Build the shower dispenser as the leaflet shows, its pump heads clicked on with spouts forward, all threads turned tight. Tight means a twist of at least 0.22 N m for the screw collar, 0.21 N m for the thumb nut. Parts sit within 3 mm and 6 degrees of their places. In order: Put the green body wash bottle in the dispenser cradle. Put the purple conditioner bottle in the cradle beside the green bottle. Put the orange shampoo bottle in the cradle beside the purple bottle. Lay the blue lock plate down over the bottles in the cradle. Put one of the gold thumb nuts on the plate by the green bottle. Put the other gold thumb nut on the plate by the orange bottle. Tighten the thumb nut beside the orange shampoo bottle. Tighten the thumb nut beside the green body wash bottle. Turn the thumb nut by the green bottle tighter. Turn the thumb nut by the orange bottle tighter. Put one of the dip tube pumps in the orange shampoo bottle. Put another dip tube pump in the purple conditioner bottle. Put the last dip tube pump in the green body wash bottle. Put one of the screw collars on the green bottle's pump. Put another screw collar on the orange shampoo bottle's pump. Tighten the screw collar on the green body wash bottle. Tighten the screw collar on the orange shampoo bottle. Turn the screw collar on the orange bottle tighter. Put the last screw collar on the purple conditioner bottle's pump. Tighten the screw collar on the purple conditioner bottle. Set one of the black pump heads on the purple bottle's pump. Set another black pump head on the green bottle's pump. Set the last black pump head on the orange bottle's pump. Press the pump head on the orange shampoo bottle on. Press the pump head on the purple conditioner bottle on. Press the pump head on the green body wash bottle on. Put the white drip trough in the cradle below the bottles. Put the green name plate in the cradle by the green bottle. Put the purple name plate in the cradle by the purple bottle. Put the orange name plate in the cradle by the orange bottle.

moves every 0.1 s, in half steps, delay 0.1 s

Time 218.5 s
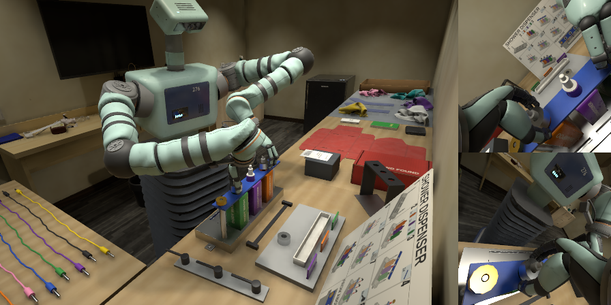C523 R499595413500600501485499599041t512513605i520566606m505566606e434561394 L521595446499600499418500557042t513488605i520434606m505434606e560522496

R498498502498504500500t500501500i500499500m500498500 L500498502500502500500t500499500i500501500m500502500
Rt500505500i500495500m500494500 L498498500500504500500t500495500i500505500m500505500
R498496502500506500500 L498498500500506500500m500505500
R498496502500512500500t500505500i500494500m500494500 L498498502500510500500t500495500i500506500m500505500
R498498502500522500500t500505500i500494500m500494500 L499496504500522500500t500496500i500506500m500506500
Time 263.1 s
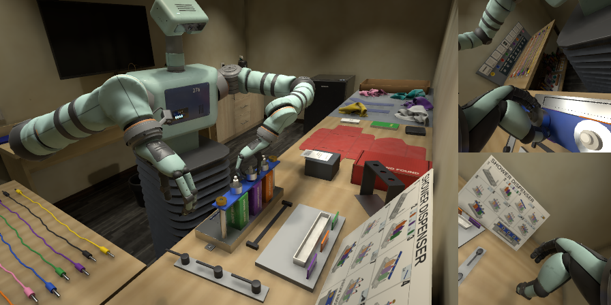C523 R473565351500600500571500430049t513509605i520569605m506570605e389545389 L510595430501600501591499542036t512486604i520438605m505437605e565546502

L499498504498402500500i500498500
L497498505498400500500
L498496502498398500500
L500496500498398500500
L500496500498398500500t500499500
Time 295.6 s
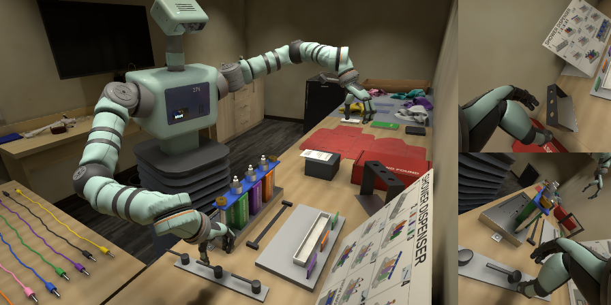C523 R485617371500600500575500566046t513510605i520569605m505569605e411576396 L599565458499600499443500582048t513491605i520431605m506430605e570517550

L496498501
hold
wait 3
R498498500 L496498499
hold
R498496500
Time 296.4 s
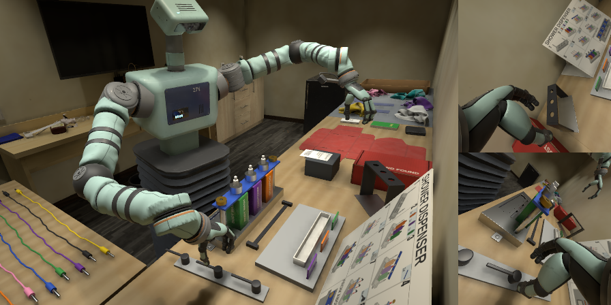C523 R485617371500600500575500566046t513510605i520569605m505569605e411576396 L598565458500600499443501582048t513491605i520431605m506430605e570517550

hold
hold
R496520503498498500500t500505500i500495500m500495500
R496542503
R498546502500498500500t500505500i500495500m500495500
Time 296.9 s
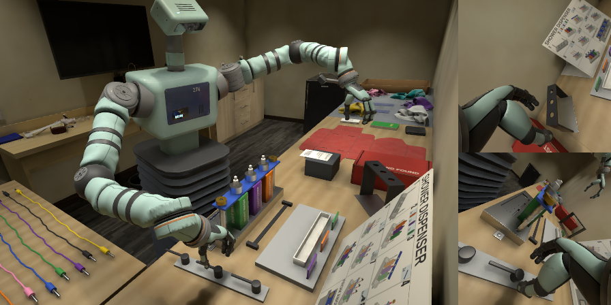C523 R485621371500600500574500567042t513512605i520566605m505567605e411577396 L598565458500600499443501582048t513491605i520431605m506430605e570517550

R498540502500498500500t500504500i500495500m500495500
R498530502t500504500i500495500m500495500
R498518502t500504500i500495500m500495500
R498506502t500504500i500495500m500495500
Rt500505500i500495500m500495500
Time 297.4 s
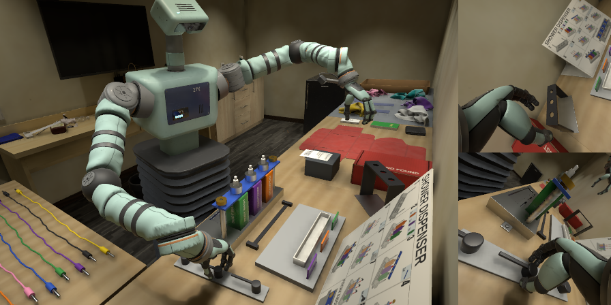C523 R485630372500600500574500568027t513519605i520558605m505558605e413581399 L598565458500600499443501582048t513491605i520431605m506430605e570517550

Rt500505500i500495500m500495500
Rt500505500i500495500m500495500
Rt500505500i500495500m500495500
Rt500500499i500495500m501500500
Rt500504499i500499499m500498499
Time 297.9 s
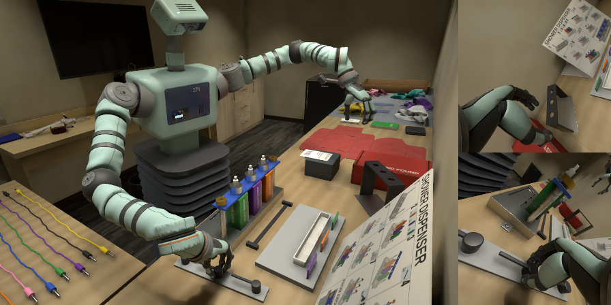C523 R485630372500600500574500568018t513523605i520552606m505553606e413581399 L598565458500600499443501582048t513491605i520431605m506430605e570517550

R498494500t501511497i499497499m500496498
R498478500t501517495i499495498m499493497
R498456500t501512497i499495499m500495498
R498434500i499494498m500494498
R498416502
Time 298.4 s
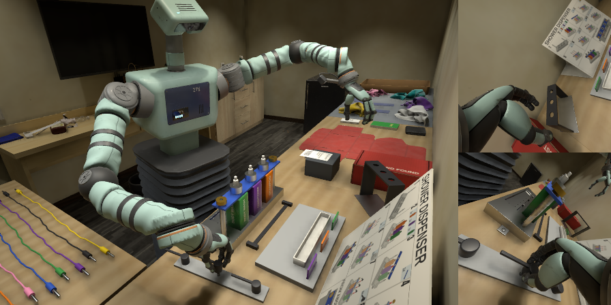C523 R485623371500600500574500568015t513525604i520552605m505553605e412580397 L598565457500600499443501582048t513491605i520431605m506430605e570517550

R499406506t501512497m500493498
R503404514t501514496i499494498m500493497
R510410531500502500500t501516495i499493498m499492497
R519418549
R524430563502504500500 L498496502
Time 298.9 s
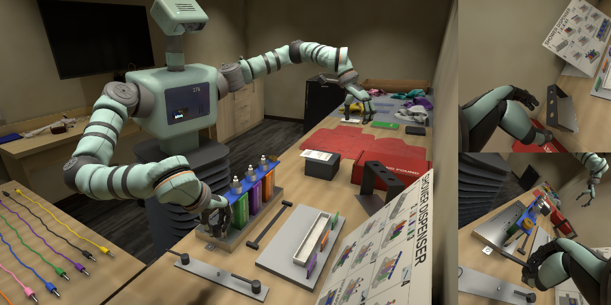C523 R487599376500600499574501567015t513525604i520552605m505553605e409569392 L598565457500600499443501582048t513491605i520431605m506430605e570517550

R528440572502506500500
R531450580502504500500
R534458583502504500500
R534462583502506500500e531496500
R534464585502506500500e537498501
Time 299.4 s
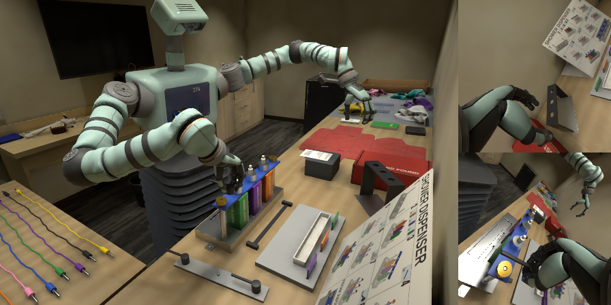C523 R496585397499600499577501563015t513525604i520552605m504553605e411564390 L598565458500600499443501582048t513491605i520431605m506430605e570517550

R535466587500504500500
R534466585500504500500
R534464585502506498500
R532468584502506498500
R525490571
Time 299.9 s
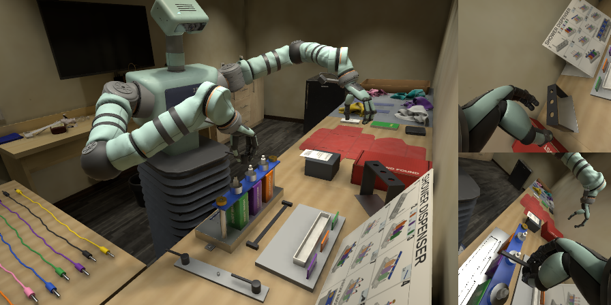C523 R506576421499600499581501559015t513525604i520552605m504553605e422560390 L598565458500600499443501582048t513491605i520431605m506430605e570518550

R518514554502502500500
R509528527
R501532506e500534510
R496520501500500498500
hold
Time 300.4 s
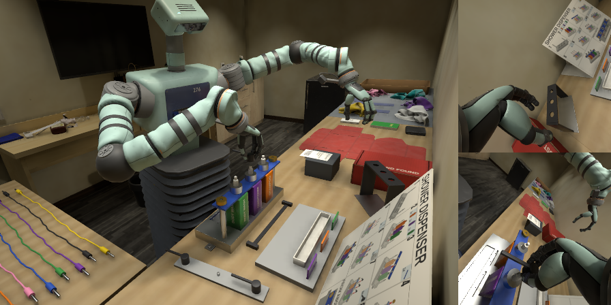C523 R510582430500600500582500558015t513525604i520552605m504553605e429564393 L598565458500600499443501582048t513491605i520431605m506430605e570518550

hold
hold
R498504500t501516495i499491497m500491496
R498510498t501517494
R498510498
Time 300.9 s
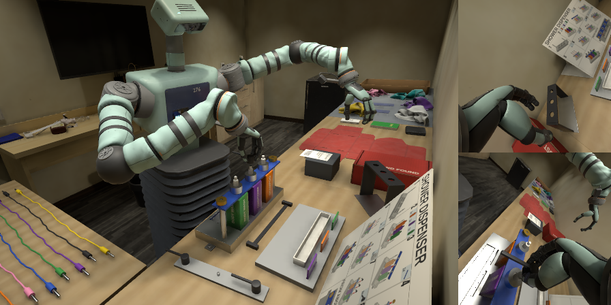C523 R510583430500600500582500558014t513525604i520552605m504553605e429565393 L598565458500600499443501582048t513491605i520431605m506430605e570518550

R498508500t501518494
R498504500
R498502500
hold
R496500503
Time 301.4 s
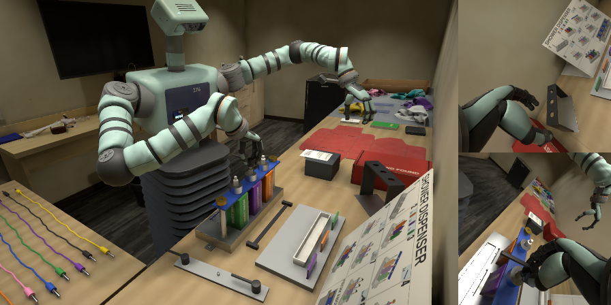C523 R511585430500600500582500558014t513526604i520551605m504552605e428567394 L598565458500600499443501582048t513491605i520431605m506430605e570518550

hold
R494498501
hold
R496500499
R498500498
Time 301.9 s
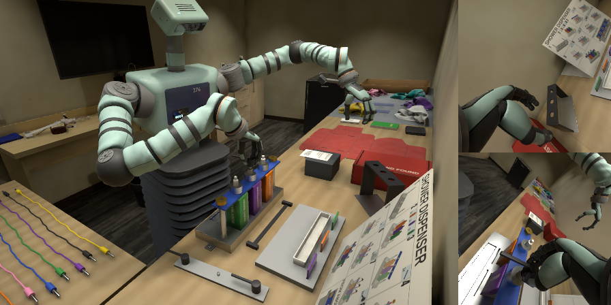C523 R510585430500600500582500558014t513526604i520551605m504552605e428567394 L598565458500600499443501582048t513491605i520431605m506430605e570518550

R498500500
R498502500
R498506500
R498506500
R498506500
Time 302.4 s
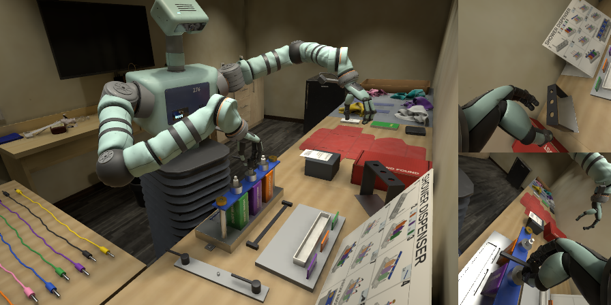C523 R510586430500600500582500558013t513526604i520551605m504552605e428567394 L598565458500600499443501582048t513491605i520431605m506430605e570518550

R498506500
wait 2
Rt501513496i498494498m500494498
Rt500504499i499498499m500498499
Rt500499500i500501500m500501500
Rt500499500m500501500
Rt500499500i500502500m500502500
